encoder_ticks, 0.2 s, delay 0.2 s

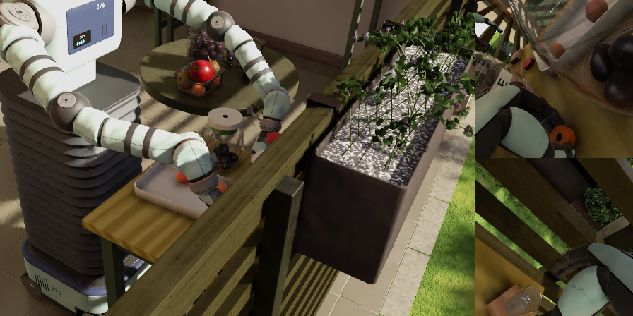R joints 69 34 -48 44 63 -63 50, 713 -269 114, 0 0 -100, 99 -15 0, 65, tips 13 0 104, 17 78 106, 4 78 105. L joints 84 25 -123 36 -14 53 73, 603 113 22, -1 -1 -100, -20 98 0, 23, tips 13 -19 105, 18 -54 106, 4 -55 105. Torso joints 269. Base. Camera 1127 -1040 939, -37 73 -58, 86 50 8
2830,2438,1498,2543,2768,1330,2616,65,13,0,104,17,78,106,4,78,105,3005,2328,643,2455,1887,2652,2878,23,13,-19,105,18,-54,106,4,-55,105,269,0,0,2048

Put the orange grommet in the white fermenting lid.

2829,2439,1498,2545,2768,1330,2617,66,13,0,105,17,78,106,3,78,105,3061,2374,637,2549,1882,2628,2901,5,14,-37,100,17,-44,101,4,-50,103,269,0,0,2048
